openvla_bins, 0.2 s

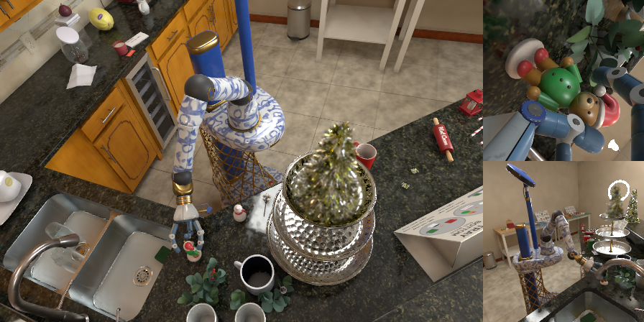R -186 303 1097, 13 99 -11, -6 -10 -99, 59, tips 0 28 102, 37 21 149, -37 21 149. Base. Camera 1110, -12 -58 -81

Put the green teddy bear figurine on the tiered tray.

128 128 128 128 128 128 97 128 128 128 125 127 129 131 127 129 128 128 128
